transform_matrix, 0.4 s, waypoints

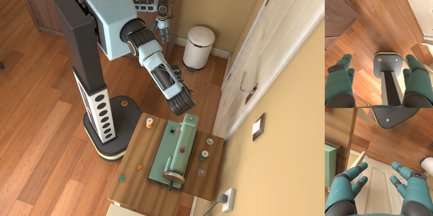R 255 -281 98, 13 -6 -99, 45 89 0, 50, tips 19 -32 132, 19 35 132, -19 35 132, -19 -35 132. L 437 137 120, 0 0 -100, 0 -100 0, 112, tips 19 66 131, 19 -66 131, -19 -66 131, -19 66 131. Base. Camera -312 -855 1308, 33 38 -86, 83 -54 8
right matrix: -0.886 0.447 0.126 0.255 0.442 0.895 -0.061 -0.281 -0.139 0.002 -0.990 0.098; gripper: 0.050; thumb: 0.019 -0.032 0.132; index: 0.019 0.035 0.132; middle: -0.019 0.035 0.132; ring: -0.019 -0.035 0.132
left matrix: 1.000 0.000 -0.003 0.437 0.000 -1.000 0.001 0.137 -0.003 -0.001 -1.000 0.120; gripper: 0.112; thumb: 0.019 0.066 0.131; index: 0.019 -0.066 0.131; middle: -0.019 -0.066 0.131; ring: -0.019 0.066 0.131
base: 0.000 0.000 0.000

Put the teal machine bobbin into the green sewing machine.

right matrix: -0.720 0.675 0.161 0.167 0.658 0.737 -0.154 -0.351 -0.222 -0.005 -0.975 0.085; gripper: 0.036; thumb: 0.019 -0.026 0.132; index: 0.019 0.028 0.131; middle: -0.019 0.028 0.131; ring: -0.019 -0.027 0.131
left matrix: 1.000 0.000 -0.001 0.437 0.000 -1.000 0.001 0.137 -0.001 -0.001 -1.000 0.120
